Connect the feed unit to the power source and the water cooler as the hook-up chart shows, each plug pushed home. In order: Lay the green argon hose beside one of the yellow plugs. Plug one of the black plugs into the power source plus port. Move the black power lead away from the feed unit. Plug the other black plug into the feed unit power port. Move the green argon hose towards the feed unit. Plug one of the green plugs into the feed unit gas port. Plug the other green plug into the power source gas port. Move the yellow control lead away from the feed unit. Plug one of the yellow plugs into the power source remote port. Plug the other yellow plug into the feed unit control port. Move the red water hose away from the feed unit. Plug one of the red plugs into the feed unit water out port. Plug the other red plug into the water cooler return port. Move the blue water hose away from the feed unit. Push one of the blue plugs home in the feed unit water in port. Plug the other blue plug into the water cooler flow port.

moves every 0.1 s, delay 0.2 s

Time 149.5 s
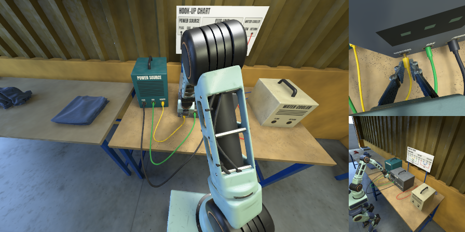C547 R520649393504591541600500490019e516520305

R500500503
R500500503
R500500503
hold
hold
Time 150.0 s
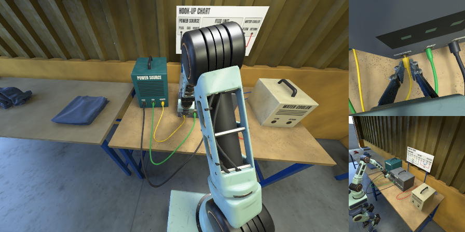C547 R521649394504591541600500490019e516521306

R500500505
R500500507
R500500508
R500500508
R501500510
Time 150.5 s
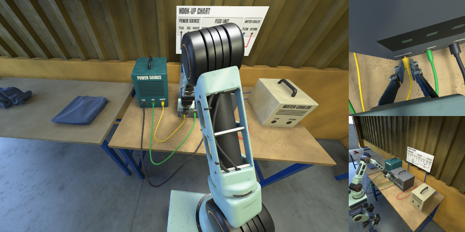C547 R521649395504591541600500490019e516522307

R501500512
R501500514
R501500513
R501500512
hold
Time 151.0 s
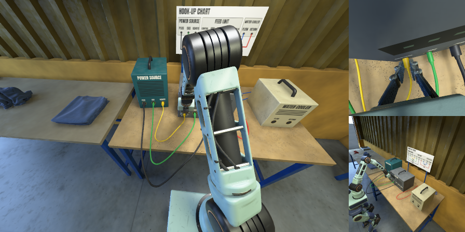C547 R521649397504592539600500490019e516523309

hold
R500500506
R500500501503500500513
R500500500502500500500
hold
hold
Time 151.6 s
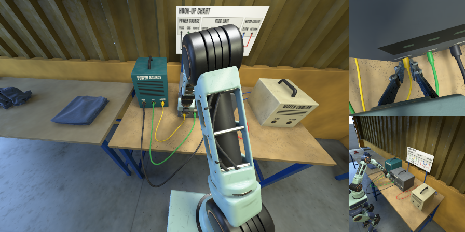C547 R521649397504591541600500491021e516522307

R499499498
R499491493
R500483488500498500500
R501481485500491500500
R503484485500485500503
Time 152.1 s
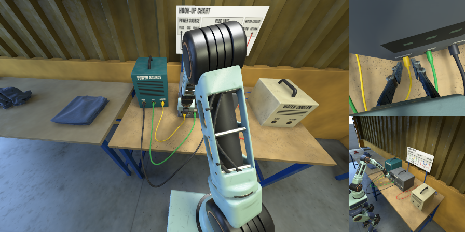C547 R521646395504591541600500491032e516521305

R504487486500483500503
R504489486499482500500
R505491487499482501500
R506492488500482501500
R506493487500482501500
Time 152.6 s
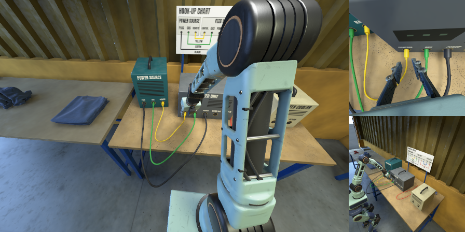C547 R522639387492591540598500519035e530513297

R506493486500482500500
R508494485500482500500
R509495484499482501500e521498490
R512495480499485501500
R513495477500488500500
